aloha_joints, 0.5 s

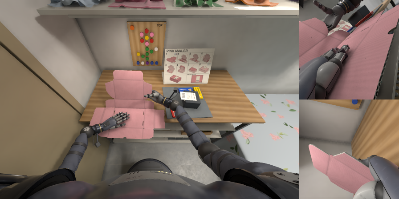R joints 21 9 -26 70 115 -42 21, 575 36 939, -8 94 33, 90 22 -39, 96, tips 15 -12 123, 21 107 124, 4 108 125, -13 107 122, -28 109 99. L joints -9 24 0 81 98 -56 -96, 428 220 724, 29 -42 -86, -47 72 -51, 29, tips 55 -104 74, 26 -144 97, 4 -153 102, -17 -144 97, -40 -123 85. Torso joints 746. Base. Head 0 53. Camera 124 -1 1450, 61 0 -79, 0 -100 0
[-0.151, 0.416, 0.000, 1.419, 1.715, -0.982, -1.682, 0.31, 0.055, -0.104, 0.074, 0.026, -0.144, 0.097, 0.004, -0.153, 0.102, -0.017, -0.144, 0.097, -0.040, -0.123, 0.085, 0.359, 0.157, -0.453, 1.218, 2.005, -0.726, 0.373, 1.00, 0.015, -0.012, 0.123, 0.021, 0.107, 0.124, 0.004, 0.108, 0.125, -0.013, 0.107, 0.122, -0.028, 0.109, 0.099, 0.746, 0.000, 0.000, 0.000, 0.000, 0.919]

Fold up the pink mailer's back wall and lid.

[-0.145, 0.422, -0.011, 1.412, 1.696, -0.973, -1.650, 0.30, 0.056, -0.103, 0.075, 0.026, -0.144, 0.097, 0.003, -0.150, 0.105, -0.019, -0.140, 0.103, -0.040, -0.119, 0.088, 0.361, 0.177, -0.419, 1.212, 2.033, -0.987, 0.068, 1.00, 0.015, -0.012, 0.124, 0.021, 0.103, 0.125, 0.004, 0.106, 0.125, -0.013, 0.106, 0.122, -0.028, 0.104, 0.103, 0.746, 0.000, 0.000, 0.000, 0.001, 0.919]
